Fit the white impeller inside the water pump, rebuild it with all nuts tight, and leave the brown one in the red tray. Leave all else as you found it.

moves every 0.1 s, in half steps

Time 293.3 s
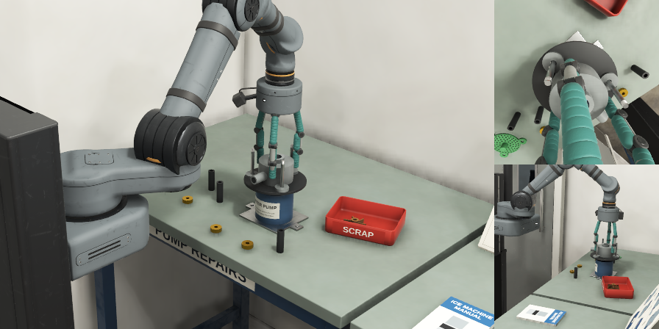C524 R522692676500600500575500434078e496590631

R500502500500500500518
hold
hold
hold
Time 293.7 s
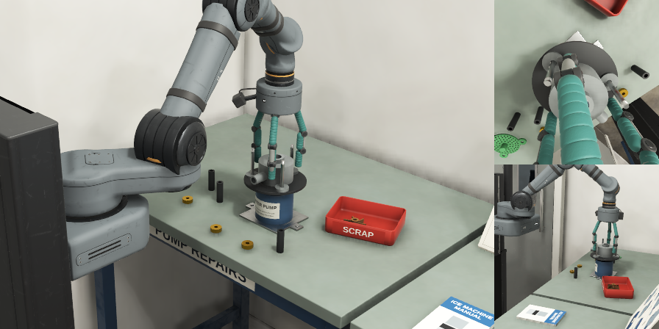C524 R522692676500600500575500434096e496591631

hold
hold
R500478500
R500440500
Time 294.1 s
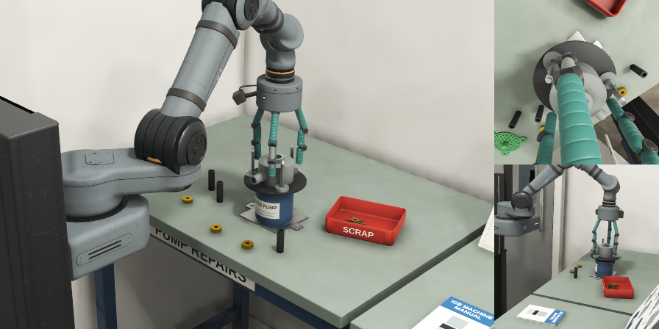C524 R522689676500600500575500434096e496590631

R501424496
R500440489500496500500e493484475
R500466476500494500460
R503488459499496501460
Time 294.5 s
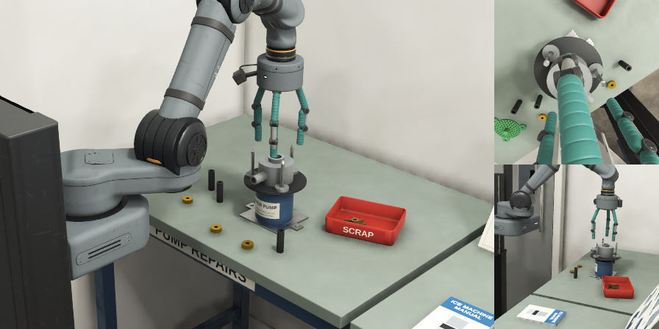C524 R523677672501600501577500436091e494585625

R503506443499496501460
R504524433500496500460
R503538426500496500460
R504546425499494501460
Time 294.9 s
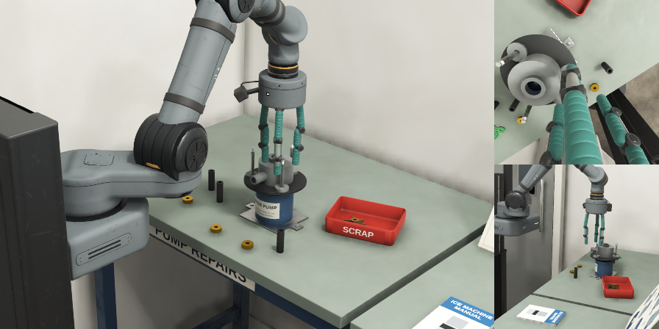C524 R523683657501600500579500438057e494582615

R504552428499494501466
R504556433500496500500
R505556439500496500500
R502556445500496500500
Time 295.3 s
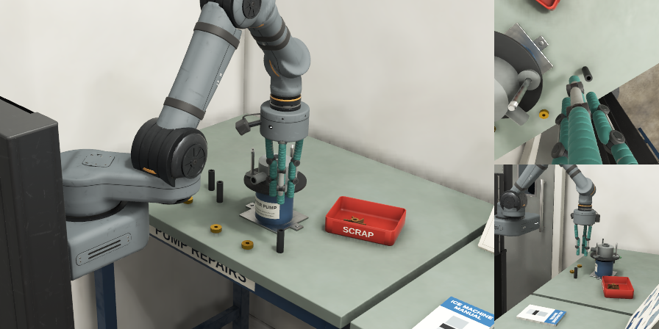C524 R524696643500600500581500441028e497583608

R501552457500496500500
R502542472500494500500
R502528486
R500512494
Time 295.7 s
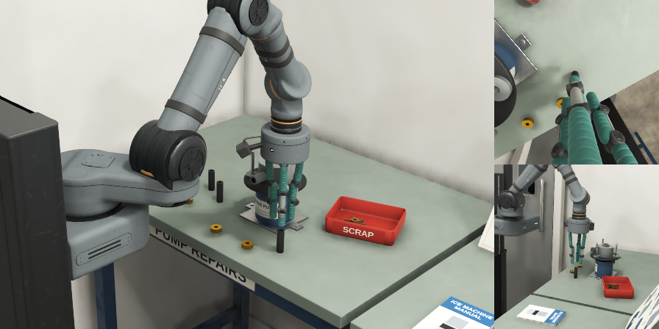C524 R525704637500600500583500444028e500586608

hold
hold
hold
hold
R500522500
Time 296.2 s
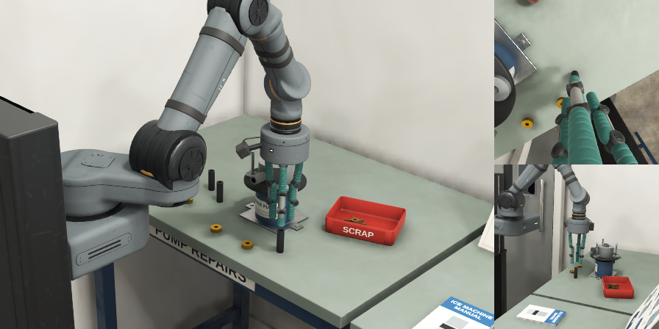C524 R525704637500600500583500444028e500586608

R500542497
R500542497
R500532500
R500518500
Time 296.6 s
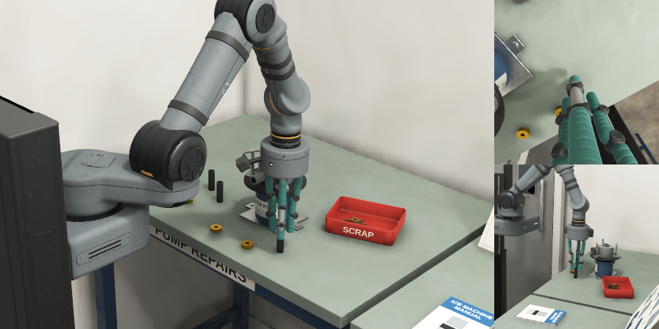C524 R525712637500600500583500444028e503590611

hold
R500500500500500500500
hold
R500500500500500500484
hold
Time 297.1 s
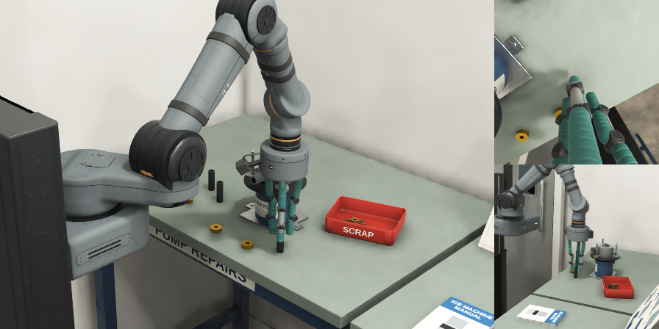C524 R525713637500600500583500444024e503591612

hold
hold
hold
hold
R500498500
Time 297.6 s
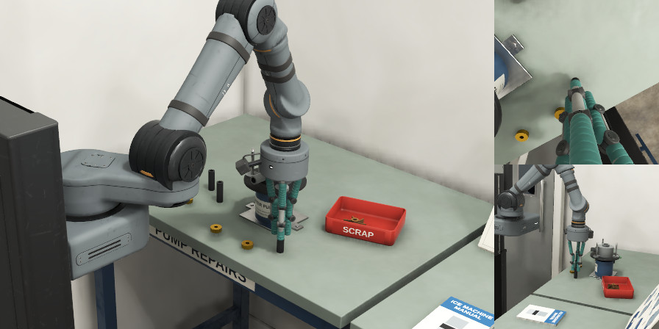C524 R525713637500600500583500444015e503591612

R500490500
R500476503500498500500
R499446507500492500500
R501420514500486500500
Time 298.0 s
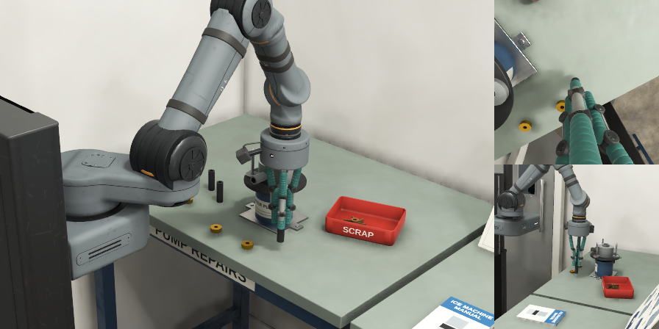C524 R524704638500600500585500447015e501587609

R501402528499484501500
R500398541499484501500
R502396554500484500500
R502400559500484500500
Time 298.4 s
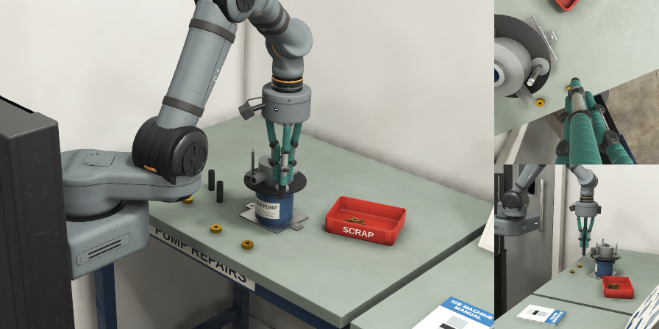C524 R525682647500600501591500458015e494580606

R501406566499484501500
R501418569499484501500
R503438562499482499500
R502464545499484499500
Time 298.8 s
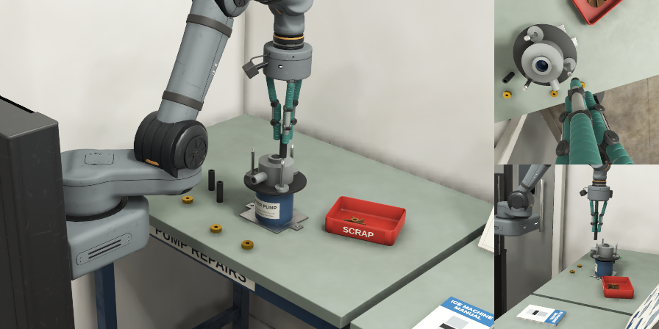C524 R525666661500600500595500469015e492579613

R501492525
R502514507
R500516500
R500508500
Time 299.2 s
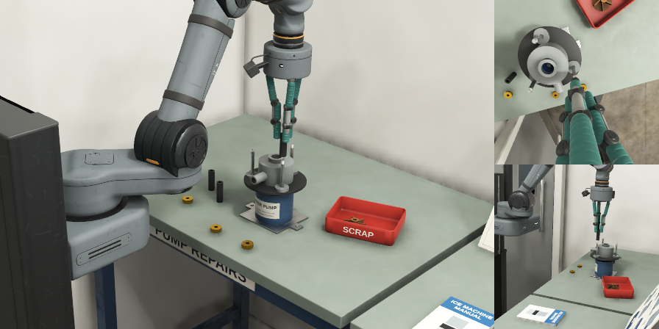C524 R525668662500600500596500471015e493580616

R500504500
hold
R500500500500498500500
hold
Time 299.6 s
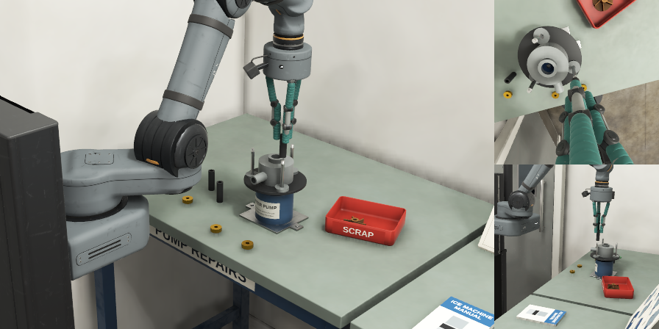C524 R525668662500600500596500472015e493580616

hold
R501506499
R501512499
R501516499
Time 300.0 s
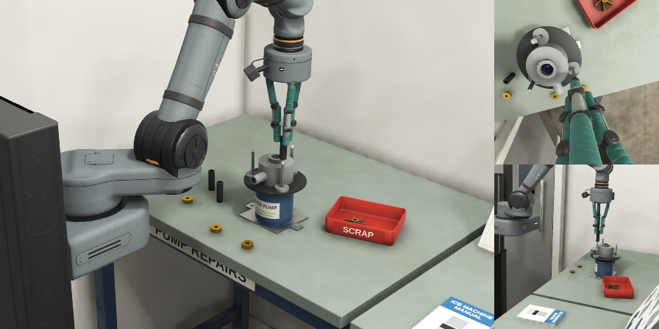C524 R525670662500600500596500472015e493581616

R500516500
R500514500
R500512500
R500508500
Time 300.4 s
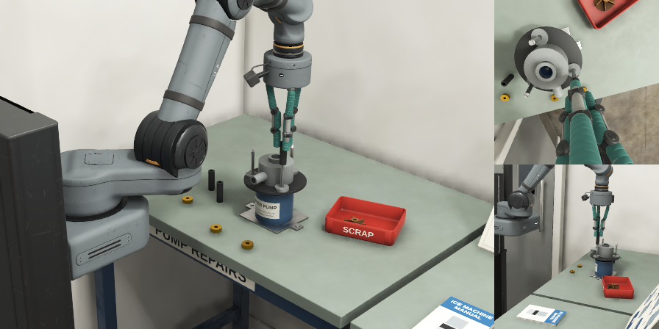C524 R526673662500600500596500472015e494581617

hold
hold
hold
R500520500
R500540500
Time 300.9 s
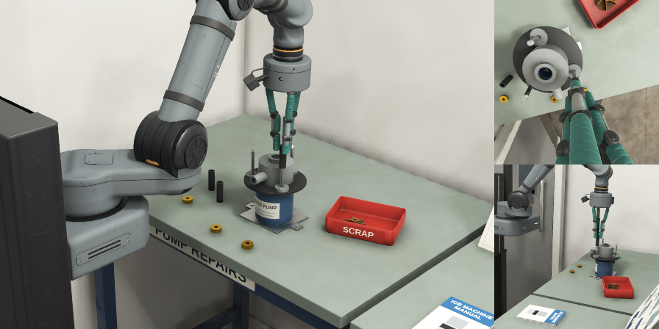C524 R525676662500600500596500472015e494582617

R500550500e511520502
R500548500e513522504
R501538499e507512504
R500526500e504506504
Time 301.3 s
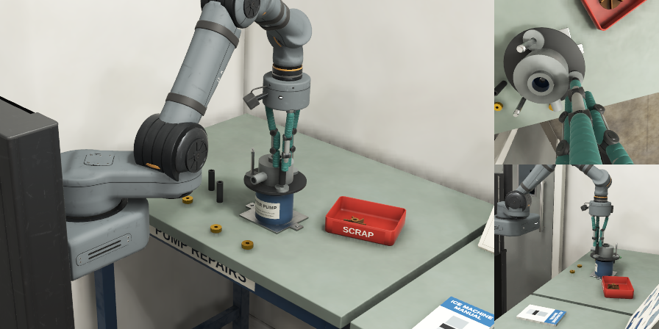C524 R526685662500600500596500472015e496585619

R500514500e501502501
hold
hold
hold
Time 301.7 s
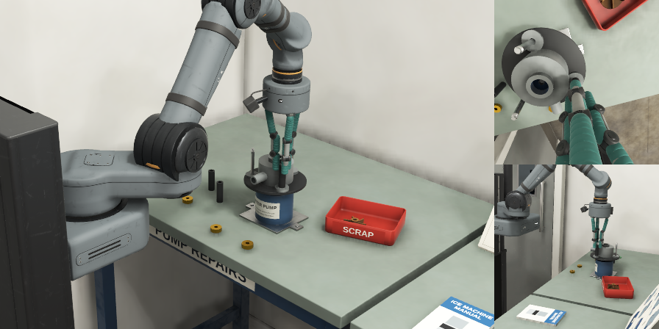C524 R525686662500600500596500472015e497586619

R500500500500500500513
hold
hold
hold
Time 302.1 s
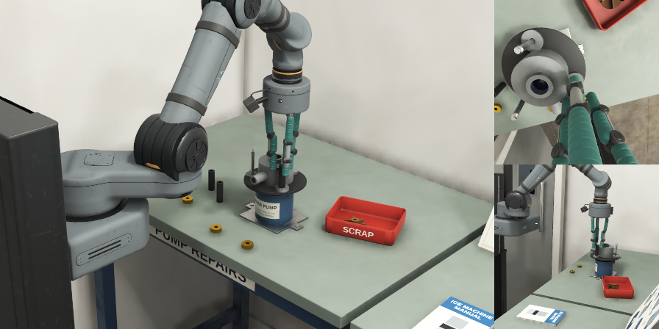C524 R526686662500600500596500472028e497586619

R500494500
R500466500
R497438503
R482440516
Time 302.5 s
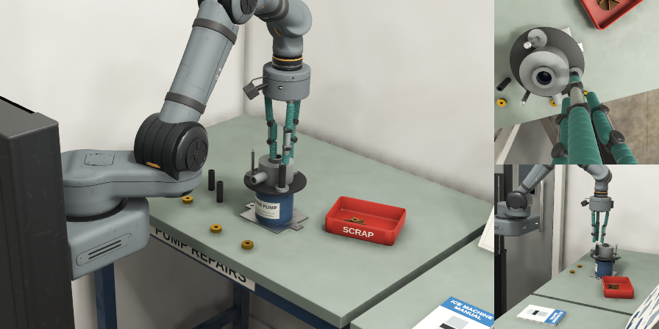C524 R525677663500600500596500472028e495583617

R465460533
R440478556499498501500
R422490573
R413506580500498500500
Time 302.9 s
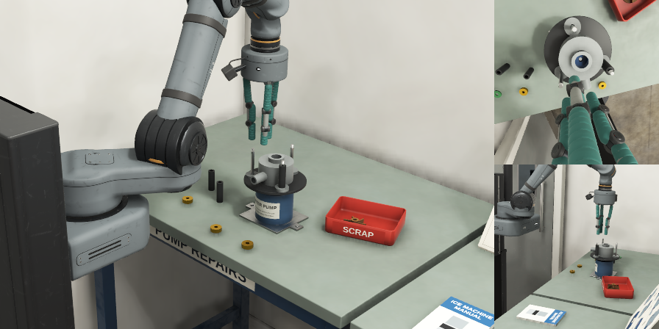C524 R511673676500600500596500473028e489582623

R414524579
R422546573500498500500
R431566567
R445586550500498500500
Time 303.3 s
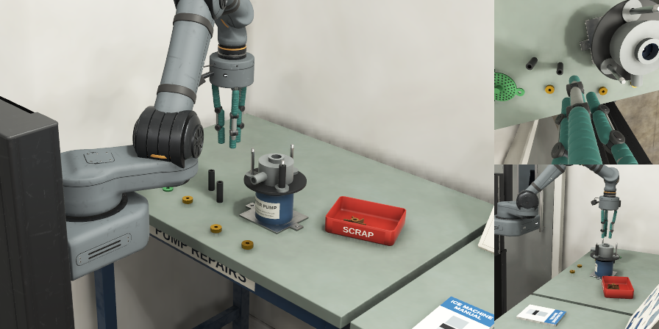C524 R495685691500600499597500474028e482587638

R459598536
R477596519503498500500
R492580509
R499546501e506528508
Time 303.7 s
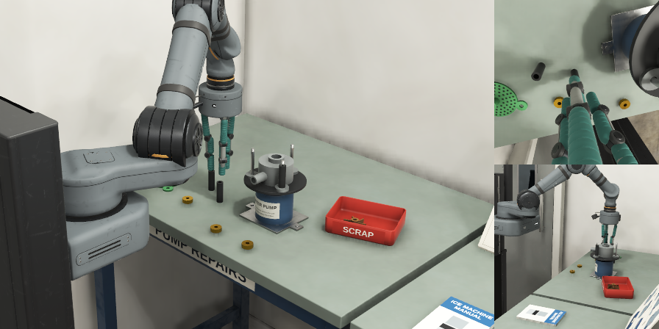C524 R490703695500600499597499475028e480596648

R501514499
hold
hold
R500522500
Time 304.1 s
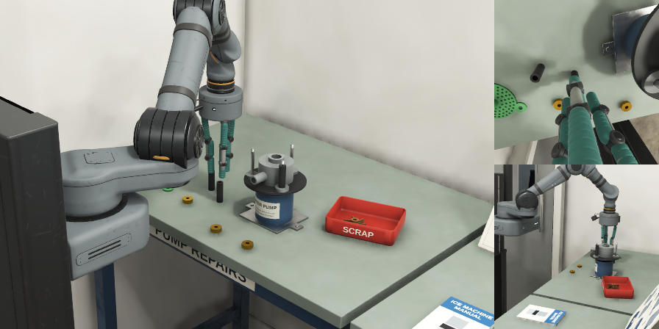C524 R490704695500600500597500475028e480598647

R501542499
R501542499
R500532500
R500518500
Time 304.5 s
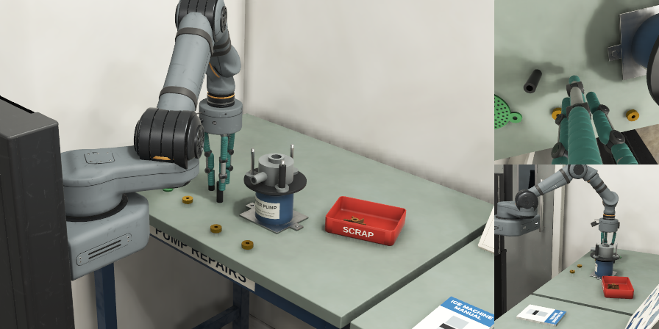C524 R490713695500600500597500475028e481602650

hold
hold
hold
R500500500500500500484
hold
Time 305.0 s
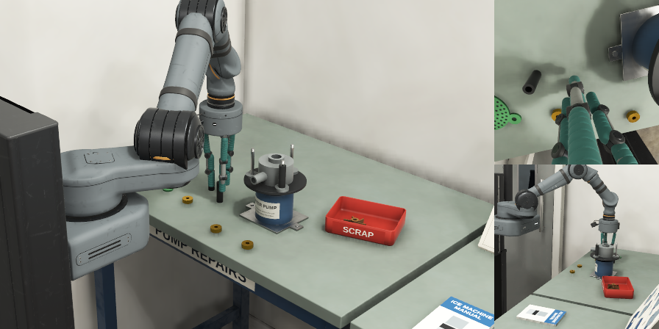C524 R490713695500600500597500475026e481602650

hold
hold
hold
hold
R500494500
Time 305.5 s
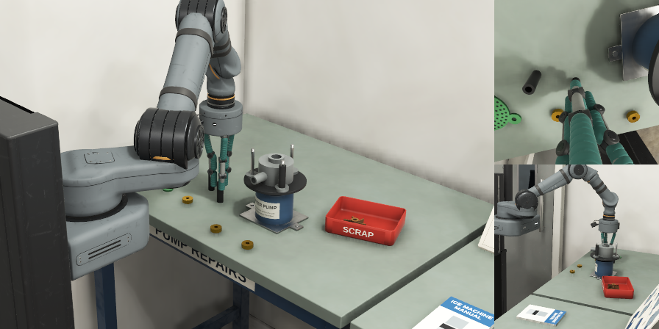C524 R490713695500600500597500475015e481602650

R500484500
R503462497
R507434495500498500500
R515410487
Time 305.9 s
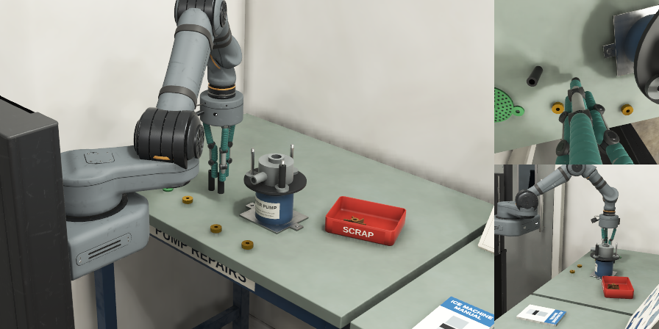C524 R491704695500600500597500476015e481597647

R526398478499498501500
R536398470
R541398464
R546404458499498499500
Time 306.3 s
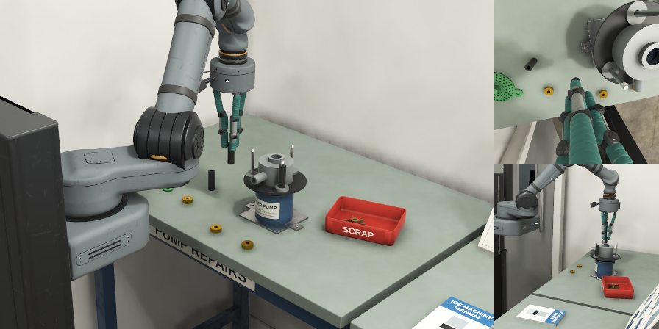C524 R498682688500600501597500477015e483587636

R551410457
R548428460499498501500
R541452467
R529478478
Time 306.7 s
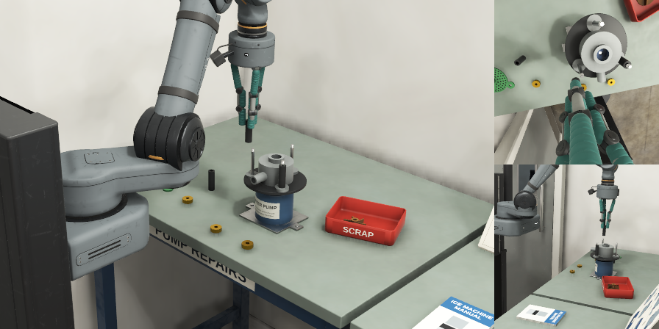C524 R508666680500600501598501478015e485581627

R512504490
R501516499
R499514501
hold
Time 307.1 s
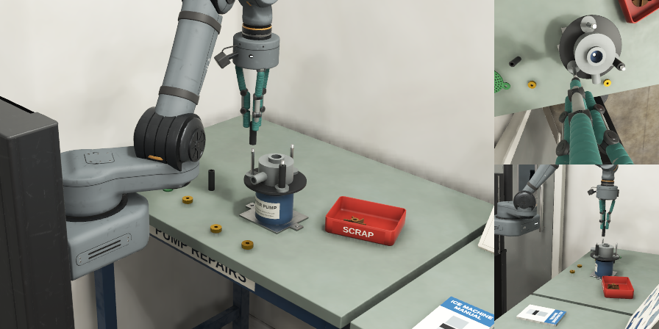C524 R509668679500600500598500478015e486582626

hold
hold
R501506501
R501514501
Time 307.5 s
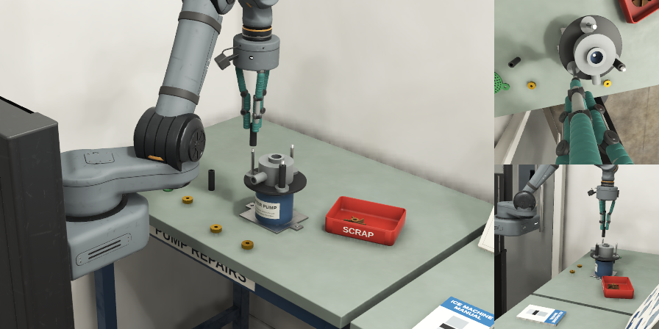C524 R509669679500600500598500478015e486582627

R501518499
R501516499
R500514500
R500512500
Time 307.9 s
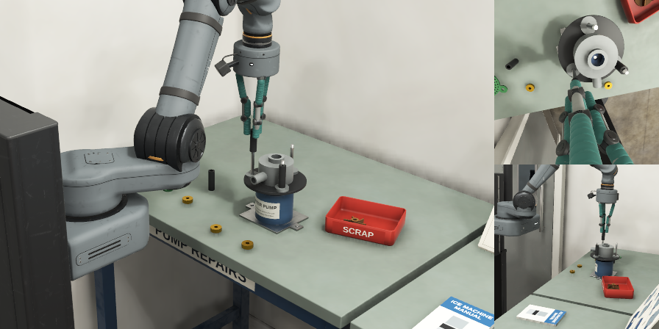C524 R509672679500600500598500478015e487582627

R500508500
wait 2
R499504501
hold
R497504500
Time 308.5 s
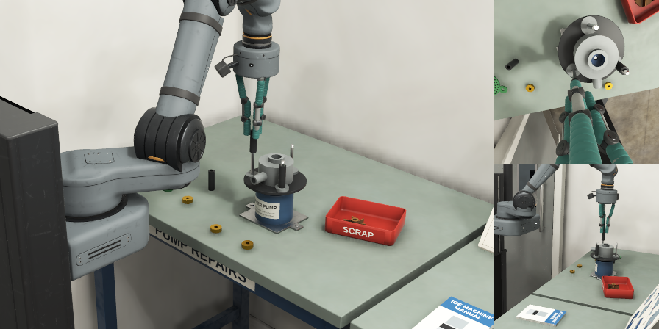C524 R509672679500600500598500478015e487583627

hold
hold
R501502501
hold
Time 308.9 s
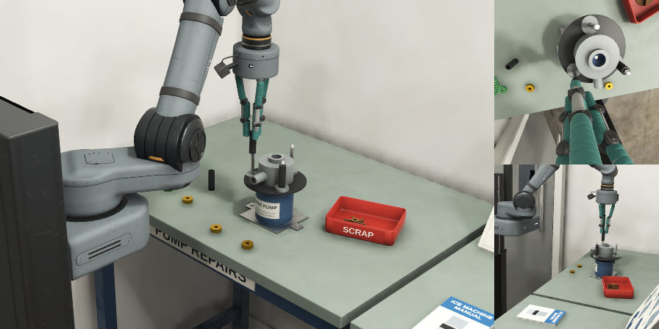C524 R509673679500600500598500478015e487583627

hold
hold
R500520500
R501540499
R501548499
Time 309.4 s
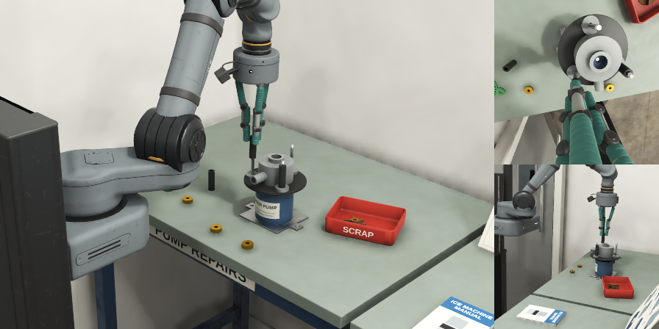C524 R509677679500600500598500478015e488584628

R500548500
R500540500
R500528500
R501512499
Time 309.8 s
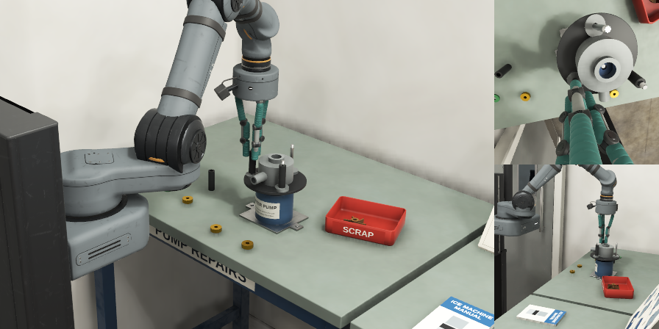C524 R509686679500600500598500478015e489586631

hold
hold
R501500499500500500513
hold
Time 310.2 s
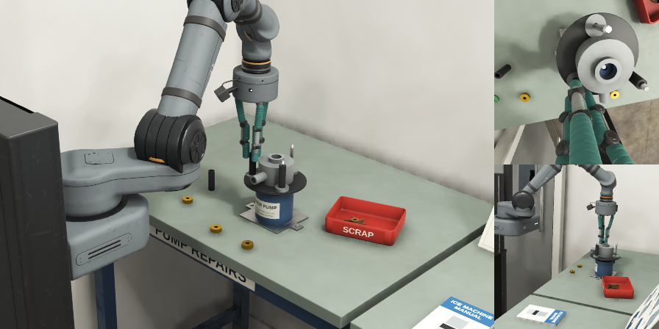C524 R509686678500600500598500478018e489586630

hold
hold
R500500503
hold
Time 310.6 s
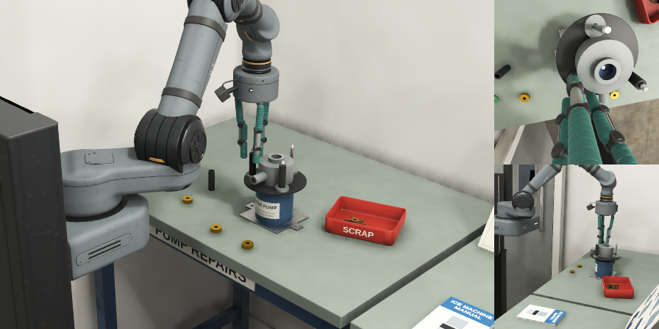C524 R509686679500600500598500478028e489586631

R500482500
R500448500
R493436507
R481454521
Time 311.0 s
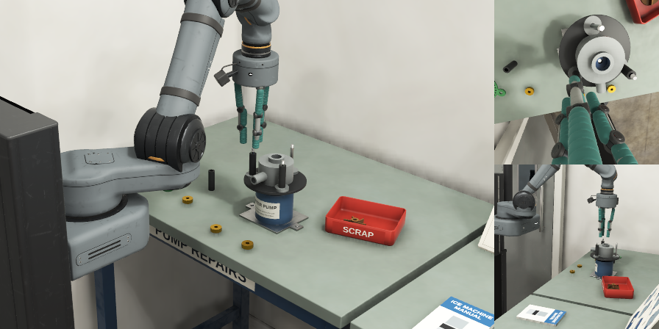C524 R508676679500600501598500478028e487584629

R467488545e486512527
R448522572499502499500
R436548585
R433564588
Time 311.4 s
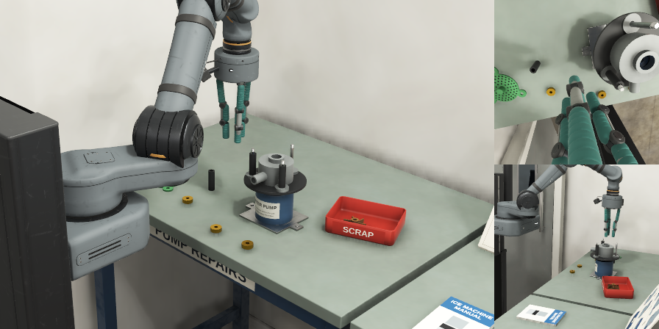C524 R497682695500600499597500477028e483588640

R437576580500502500500
R444586573
R456584560503502500500
R472572539
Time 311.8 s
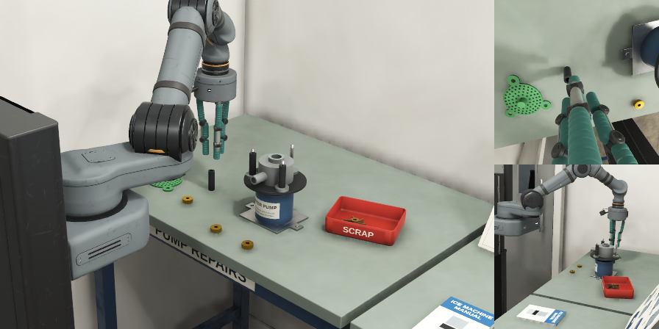C524 R486700710500600498597499476028e477601657

R488548519
R496522504
R500504500
hold
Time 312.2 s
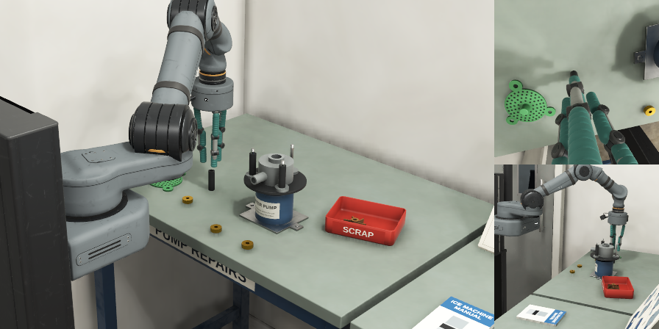C524 R485704711500600500597500476028e476604660

hold
R500520500
R500540500
R500542500
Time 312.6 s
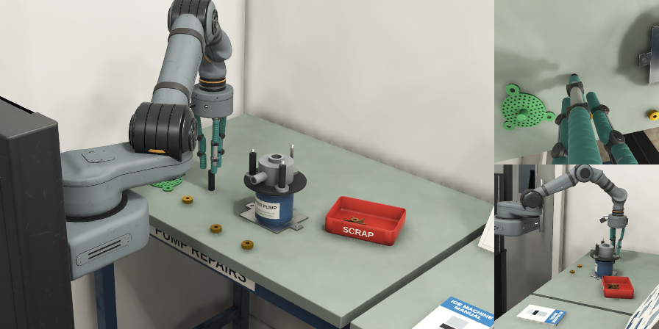C524 R485710711500600500597500476028e476606661

R500532500
R500518500
hold
hold
hold
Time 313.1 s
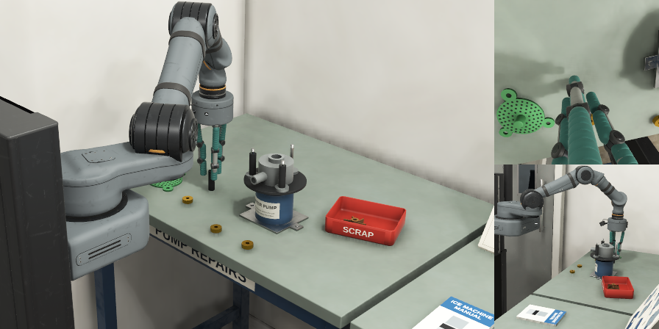C524 R485713711500600500597500476028e477609662

hold
R497500500500500500484
hold
hold
hold
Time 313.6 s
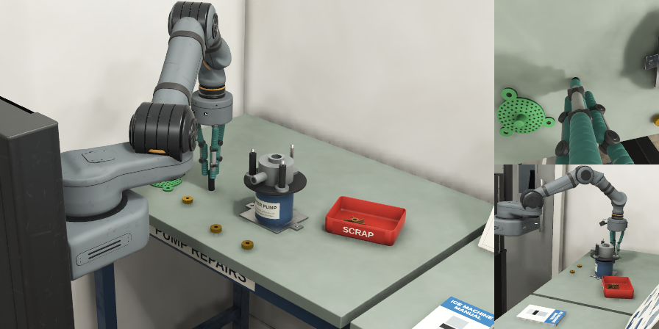C524 R484713711500600500597500476015e476609662

hold
hold
R500498500
R500490500
R504476498
